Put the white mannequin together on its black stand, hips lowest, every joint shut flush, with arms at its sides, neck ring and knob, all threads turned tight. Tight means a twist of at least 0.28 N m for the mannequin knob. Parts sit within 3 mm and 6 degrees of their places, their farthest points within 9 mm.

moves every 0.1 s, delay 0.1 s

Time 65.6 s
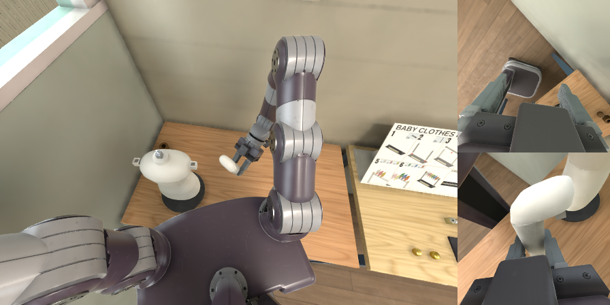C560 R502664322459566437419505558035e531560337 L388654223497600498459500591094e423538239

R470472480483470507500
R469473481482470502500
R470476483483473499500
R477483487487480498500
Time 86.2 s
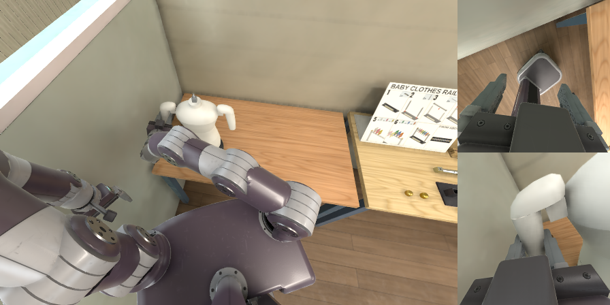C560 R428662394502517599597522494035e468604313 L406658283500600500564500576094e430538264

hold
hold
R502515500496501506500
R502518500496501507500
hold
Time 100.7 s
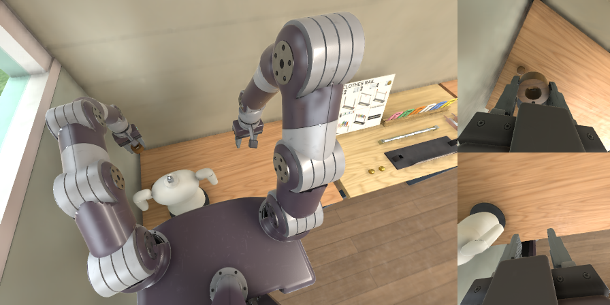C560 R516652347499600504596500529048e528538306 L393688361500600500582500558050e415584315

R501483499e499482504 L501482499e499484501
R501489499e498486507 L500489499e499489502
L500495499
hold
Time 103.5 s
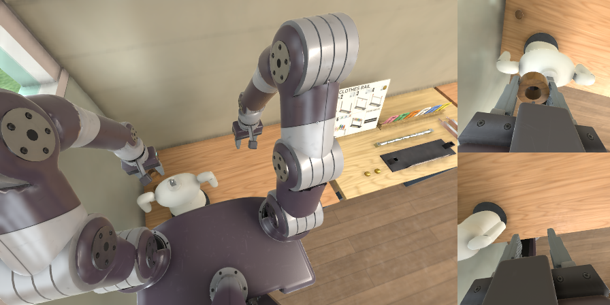C560 R516654348499600504596500529048e527539308 L434651312500600500594500535050e442537272

hold
hold
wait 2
L501500498
hold
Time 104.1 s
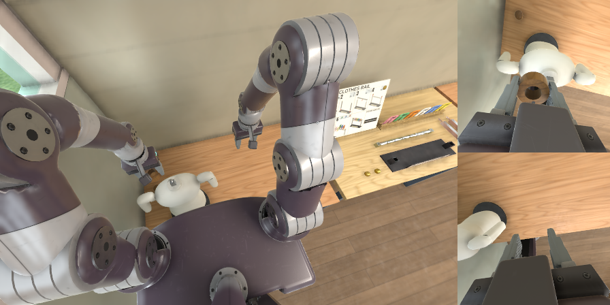C560 R516654348499600504596500529048e527539308 L434651312500600500594500535050e442537272

hold
L500499499
hold
L504500499
L512503498
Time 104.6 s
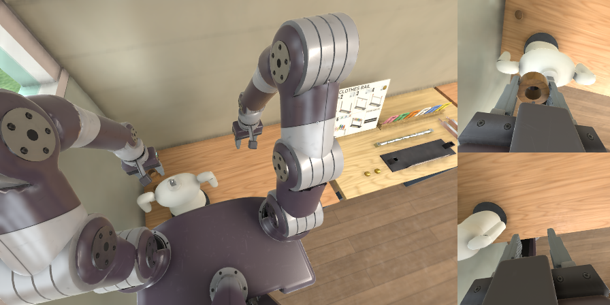C560 R516654348499600504596500529048e527539308 L435651312500600500594500535050e442537272

L520506497
L527508496
L527510496
L518512497
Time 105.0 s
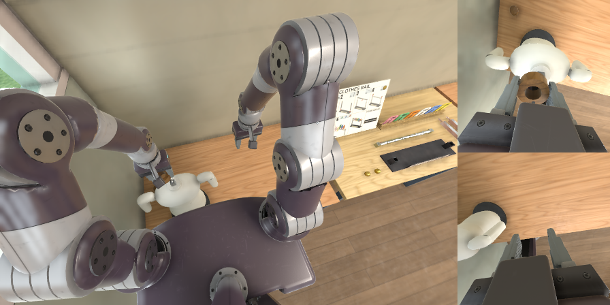C560 R516654348499600504596500529048e527539308 L445655311499600500594501535050e446538275

L509514498
L503515498
L501515498
L500514499
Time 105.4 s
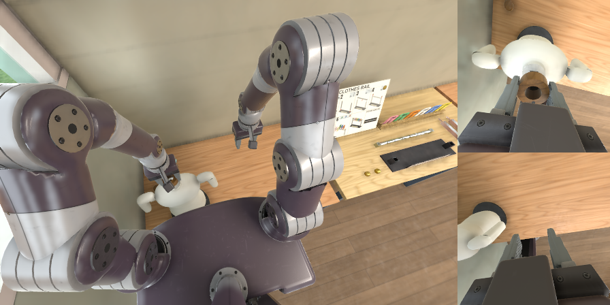C560 R516654348499600504596500529048e527539308 L447663310500600500594500535050e447542281

L500513499
L500511499
L501510498
L501508499
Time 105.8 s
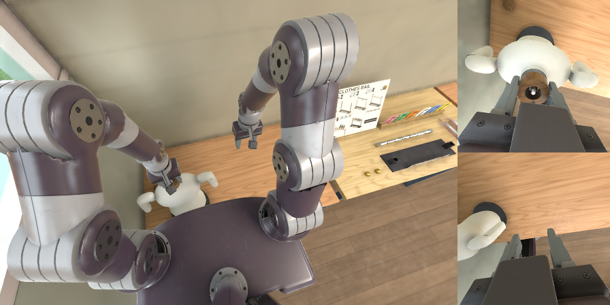C560 R516654348499600504596500529048e527539308 L447667311499600500594500535050e447545285

L501505498500500499500
L501502498
hold
hold
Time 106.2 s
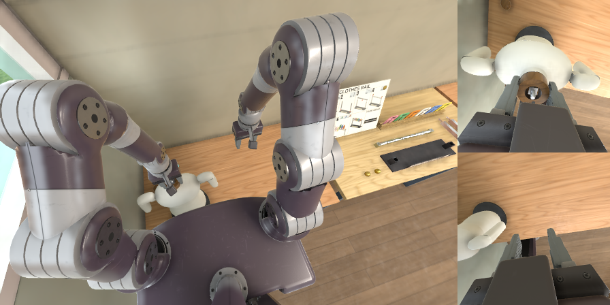C560 R516654348499600504596500529048e527539308 L447669311500600500594500535050e447546287

L501499499
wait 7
L501499499500500500511
hold
L501500498
hold
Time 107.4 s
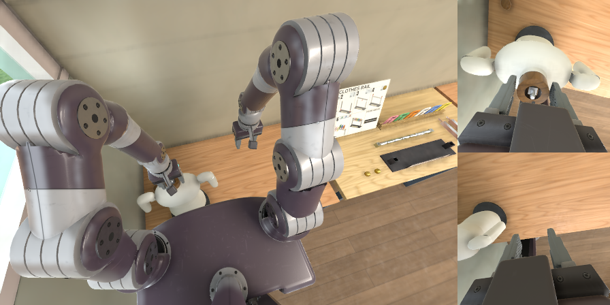C560 R516654348499600504596500529048e527539308 L447669311500600500594500535061e447546287

hold
hold
R500499499 L500500499
L500503499
L500507499
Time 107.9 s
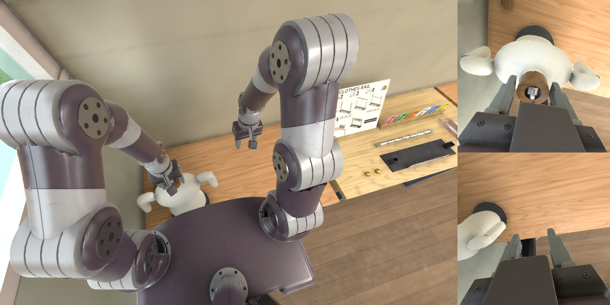C560 R516654348499600504596500529048e527539308 L447670311500600500594500535061e447547288

L500509499
L500508499
L500504499
L500501498
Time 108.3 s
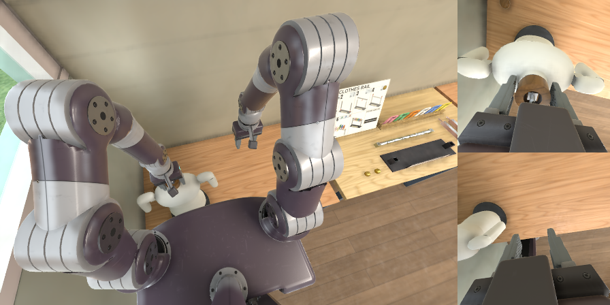C560 R516654348499600504596500529048e527539308 L447673311500600500594500535061e447549291

hold
L500499499500500500479
hold
hold
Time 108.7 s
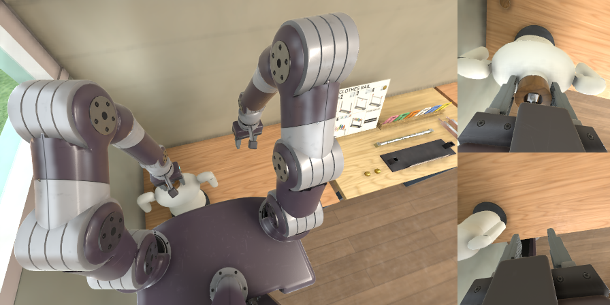C560 R516654348499600504596500529048e527539309 L447673311500600500594500535051e447549291

hold
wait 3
L501500499501502500500
L501500499501503500500
L501500499500502500500
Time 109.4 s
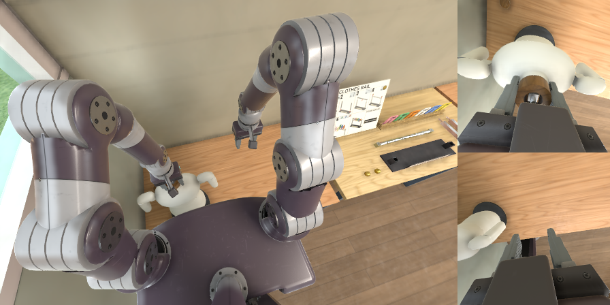C560 R516654348499600504596500529048e527539309 L447673311500600500594500533051e447549291

hold
hold
hold
L501499499
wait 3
L501499499500500500515
hold
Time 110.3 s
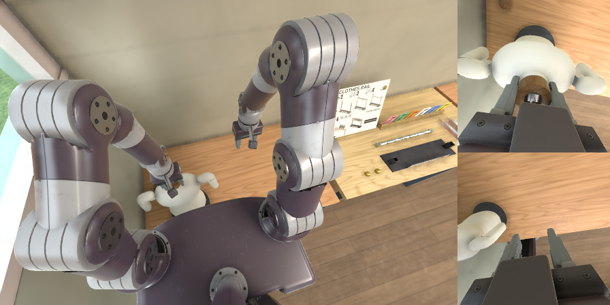C560 R516654348499600504596500529048e527539308 L447673311500600500595500532053e447549291

hold
L500500499
hold
hold
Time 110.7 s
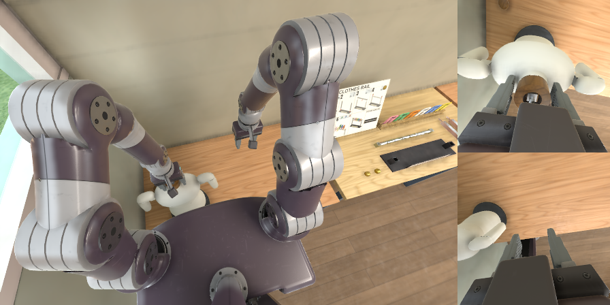C560 R516654348499600504596500529048e527539308 L447673311500600500595500532066e447549291

L500498499
L500493499
L500487498
L500477498
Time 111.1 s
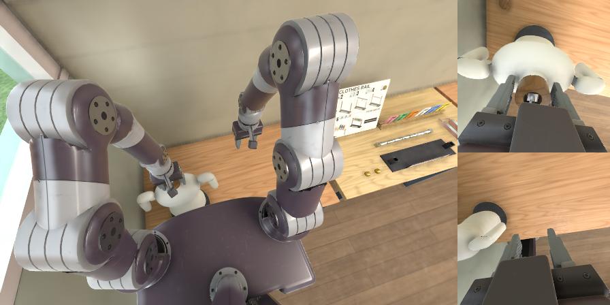C560 R516654348499600504596500529048e527539308 L447670310500600500595500532066e447547288

L499468501
L495467508500497499500
L488473517499493498500
L478488528498489497500
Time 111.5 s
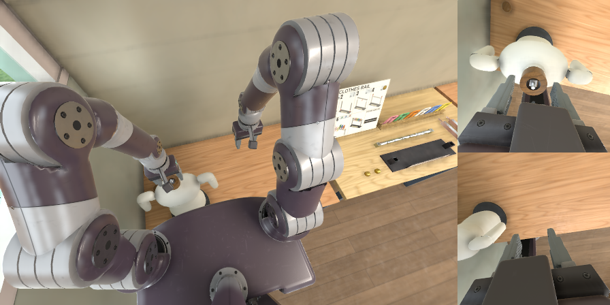C560 R516654348499600504596500529048e527539309 L445658315502600500593498536066e445540280

L470505535497487497500
L466521533497490498500
L466533525496493499500
L468541517496495500500
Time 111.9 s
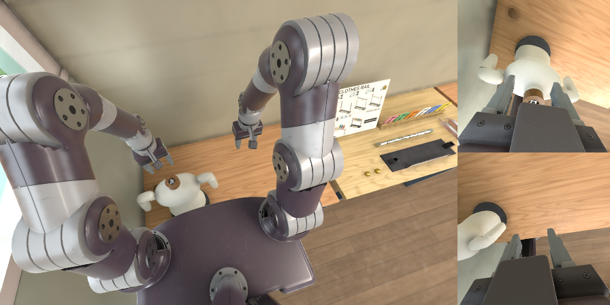C560 R516654348499600504596500529048e527539308 L433663327506600496587497549066e436549294

L470544512496497500500
L472545510495498499500
L472546509495498498492
L473547508495498497500
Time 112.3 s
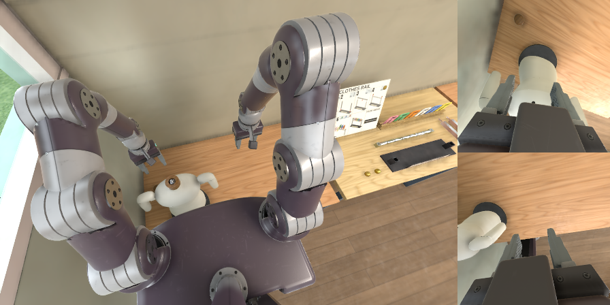C560 R516654348499600504596500529048e527539308 L421682333509599488585499553063e425567308

L474548507497499498500
L475549505499499499500
L476550504
L478551503503499502500
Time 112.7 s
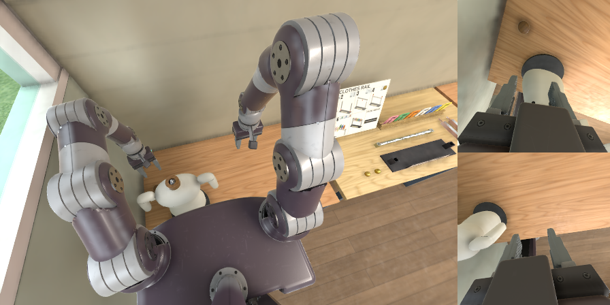C560 R516654347499600504596500529048e528539308 L408705336513598483584498555058e415589315

L480553502505499504500
L482553501506499505500
L484553501507499506500
L485552501508498507500
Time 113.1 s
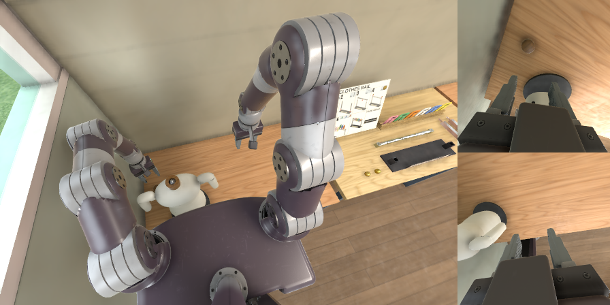C560 R516654347499600504596500529048e528539308 L400728337508599490583499556058e410609316

L487549501508498506500
L491538500507499505500
L494525499505499504500
L497512499
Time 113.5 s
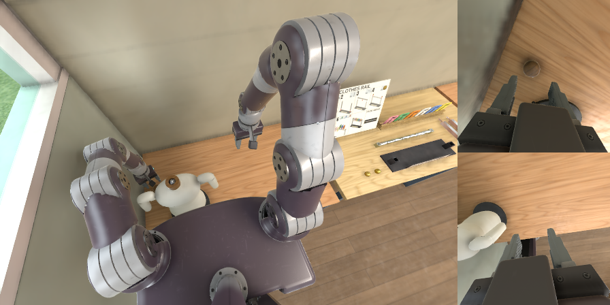C560 R516654347499600504596500529048e528539308 L396745338501600499581500558058e409624314

L500504499502500501500
hold
hold
L501506498
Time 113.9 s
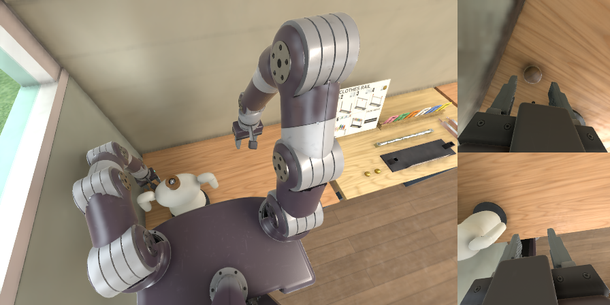C560 R516654348499600504596500529048e528539308 L395746338500600500581500558058e409625313

L501514496
L501519496
L501522498
L501521498
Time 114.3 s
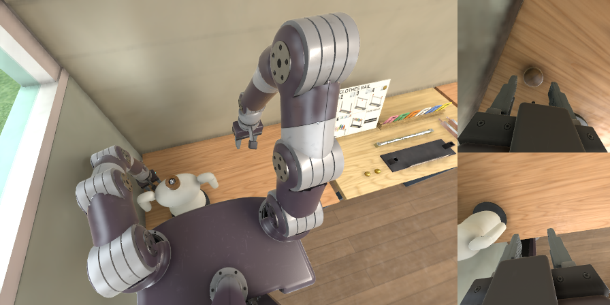C560 R516654348499600504596500529048e528539308 L396753337500600500581500558058e409633312

L501518499
L501514499
L501510499
L500505499
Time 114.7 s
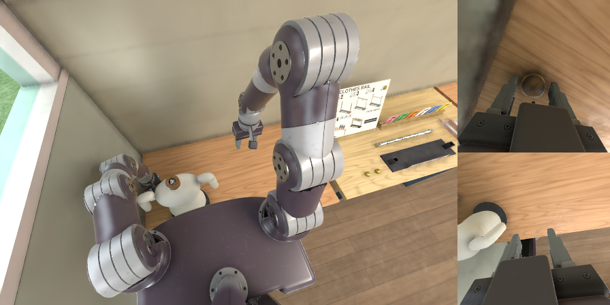C560 R516654348499600504596500529048e528539308 L396761336500600500581500558058e411641310

hold
hold
L501499499500500501471
hold
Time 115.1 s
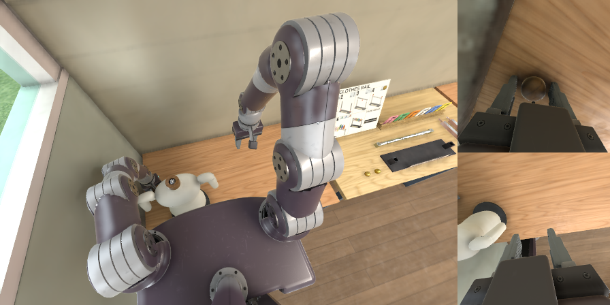C560 R516654348499600504596500529048e528539308 L396762336500600500582500558049e411642310

hold
hold
hold
hold
L500490500
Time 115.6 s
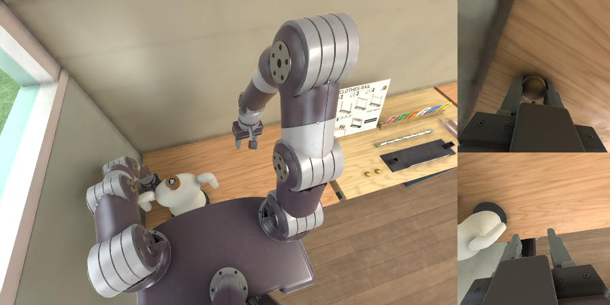C560 R516654348499600504596500529048e528539308 L396762336500600500581500558039e411642310

L500480500500499499500
L501470499499496499500
L502462498498492499500
L504453495496483498500
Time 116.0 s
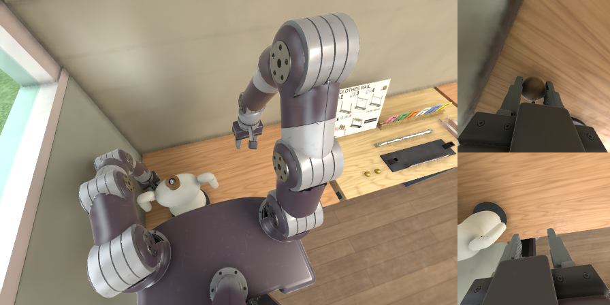C560 R516654348499600504596500529048e528539308 L396750336500600500578500563039e409628313

L506446492493474497500
L507441489492469498500
L509438488493468500500
L510438487494468501500
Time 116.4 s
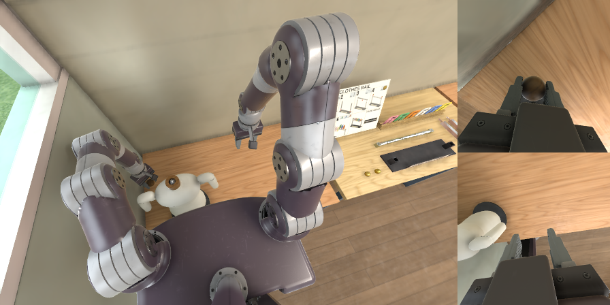C560 R516654347499600504596500529048e528539308 L399726332504600492545505589039e409604314

L511438487495469502500
L512439487496470503500
L513439486497470503500
L514439485498470504500
